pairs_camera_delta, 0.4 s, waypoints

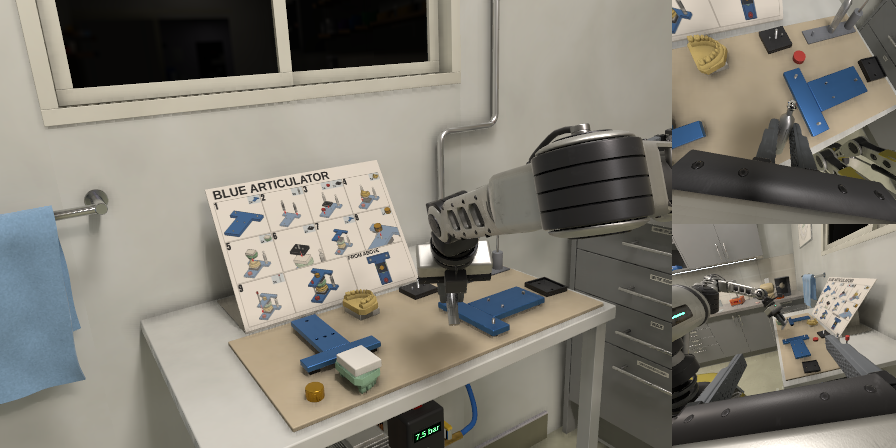R 647 -137 1033, -90 31 -30, -39 -28 88, 110. L 196 119 891, 14 62 77, 99 -7 -13, 17. Base. Camera 474, -8 -96 -28

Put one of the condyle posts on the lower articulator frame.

R: position x=+0 y=+0 z=+0 | L: position x=+47 y=-15 z=+12 rotation rx=+23.9 ry=+14.5 rz=-1.9 grip=-17 | base forward=+0 left=+0 turn_left=+0.0
